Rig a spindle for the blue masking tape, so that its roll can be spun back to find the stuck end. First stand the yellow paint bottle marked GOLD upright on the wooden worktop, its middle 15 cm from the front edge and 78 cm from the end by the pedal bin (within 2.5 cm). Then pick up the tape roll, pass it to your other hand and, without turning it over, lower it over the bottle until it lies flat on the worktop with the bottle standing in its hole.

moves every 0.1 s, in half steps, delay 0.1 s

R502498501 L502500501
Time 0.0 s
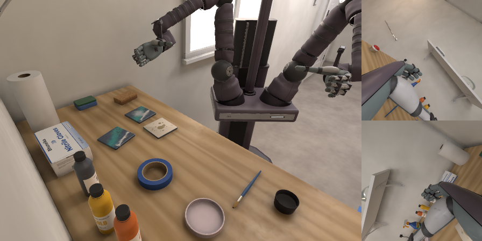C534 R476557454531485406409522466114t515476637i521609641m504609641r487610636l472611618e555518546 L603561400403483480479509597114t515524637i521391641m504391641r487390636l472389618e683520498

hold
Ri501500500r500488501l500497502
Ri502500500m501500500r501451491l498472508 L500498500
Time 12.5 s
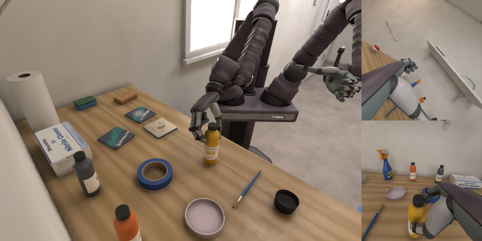C534 R525608382515585450411489455039t517513640i524568641m507566641r491537557l477536552e589525489 L603561399403483480479508597114t515548620i521367623m504367623r487366619l469366600e683520498

hold
hold
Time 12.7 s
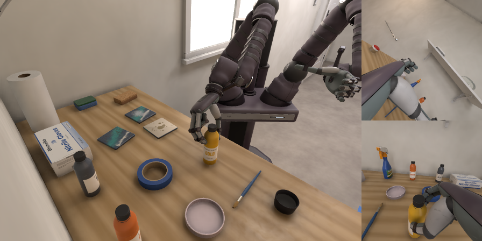C534 R525609382515585450411489455039t516513640i524568641m506566641r491537557l477536552e589525489 L603561399403483480479508597114t515548620i521367623m504367623r487366619l469366600e683520498

R499502502t501522496i499488497m500490496
Rt501500500i500499500m500499500
R498504504t500498500i500502500m500502500
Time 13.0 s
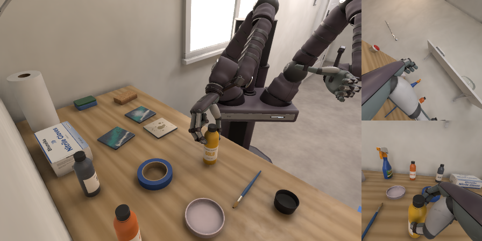C534 R525609382515585450411489455040t516512640i524568641m506566641r491537557l477536552e588525489 L603561399403483480479508597114t515548620i521367623m504367623r487366619l469366600e683520498

Rt500497500i499504500m500505500
Rt499492500i499510500m500511500r500498503l500499503
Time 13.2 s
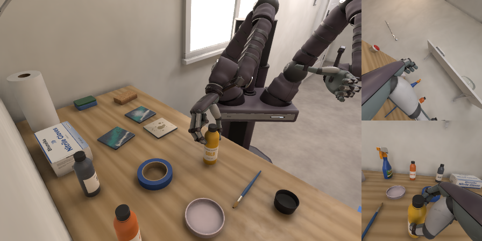C534 R525609383515585450411489455044t517510640i524570641m506568641r491537557l477536552e588525488 L603561399403483480479508597114t515548620i521367623m504367623r487366619l469366600e683520498

R500496504t499490500i500511500m500512500r500498506l500498505
R498480512t499495500i500506500m500508500r500498506l500498505
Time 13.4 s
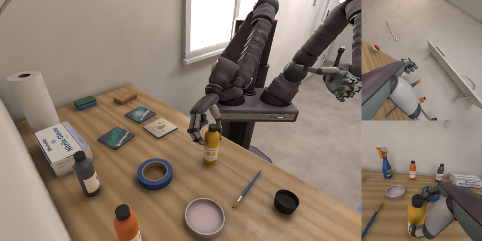C534 R525610383515585450411489455055t516505640i523576641m506575641r491535559l477535554e588525488 L603561399403483480479508597114t515548620i521367623m504367623r487366619l469366600e683520498

R492460523t499500500m500502500r500499507l501499505
R481432538t499503500r500498506l501498505
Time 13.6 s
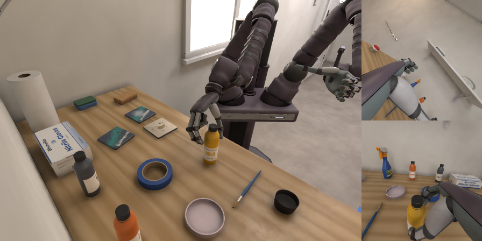C534 R525608383515585450411489455063t516502640i523580641m506580641r491534564l477534557e588524489 L603561399403483480479508597114t515548620i521367623m504367623r487366619l469366600e683520498

R469416544501502498500r500498505l501498504
R444426531506512494500l500499503
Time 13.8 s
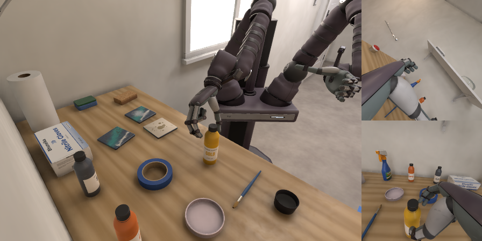C534 R523602386515585450411489455061t515503640i523580641m506579641r491533568l478532561e587522494 L603561399403483480479508597114t515548620i521367623m504367623r487366619l469366600e683520498

R421454507510524490500e457490490
R402486478514534487500e454504438
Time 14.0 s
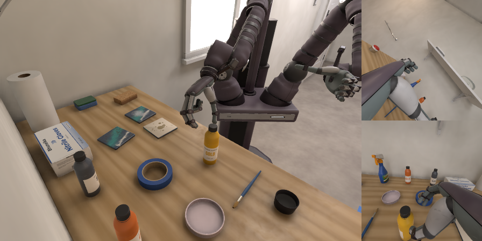C534 R519596389515586451410492458060t515504640i523580641m506579641r491532570l478532562e584520499 L603561400403483480479509597114t515548620i521367623m504367623r487366619l469366600e683520498

R389508461517540486500
R385520452518542485500
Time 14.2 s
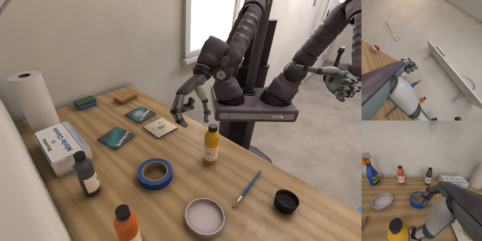C534 R510595387514587453406497467060t515504640i523580641m506579641r491532570l478532563e580520495 L603561399403483480479508597114t515548620i521367623m504367623r487366619l469366600e683520498

R383530451518542485500
R383536451516542484500
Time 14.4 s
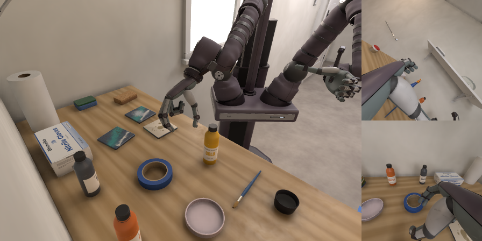C534 R501598383512589457402503479060t515504640i523580641m506579641r491532570l478532563e576522486 L603561399403483480478508597114t515548620i521367623m504367623r487366619l469366600e683520498

R383544451516542484500
R384548450516542484500
